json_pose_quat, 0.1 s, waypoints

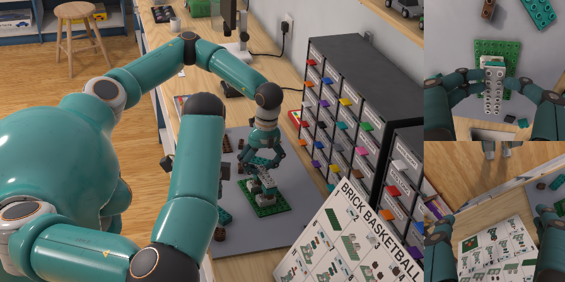R 366 -102 277, 0 1 -100, 9 100 1, 126, tips 0 -75 146, 12 74 147, -12 74 147. L 476 308 79, -4 -2 -100, 91 41 -5, 25, tips 0 21 129, 12 -21 131, -12 -21 131. Base. Camera 446 -827 955, -8 82 -57, 100 9 -1
{"right": {"position": [0.366, -0.102, 0.277], "rotation": [0.000, 0.046, 0.999, 0.004], "gripper": 0.126, "thumb": [0.000, -0.075, 0.146], "index": [0.012, 0.074, 0.147], "middle": [-0.012, 0.074, 0.147]}, "left": {"position": [0.476, 0.308, 0.079], "rotation": [0.012, -0.544, -0.839, 0.022], "gripper": 0.025, "thumb": [0.000, 0.021, 0.129], "index": [0.012, -0.021, 0.131], "middle": [-0.012, -0.021, 0.131]}, "base": [0.000, 0.000, 0.000]}

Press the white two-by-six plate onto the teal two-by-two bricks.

{"right": {"position": [0.367, -0.102, 0.277]}, "left": {"position": [0.476, 0.308, 0.077], "rotation": [0.011, -0.543, -0.839, 0.018], "gripper": 0.034, "thumb": [0.000, 0.027, 0.129], "index": [0.012, -0.026, 0.131], "middle": [-0.012, -0.026, 0.131]}}
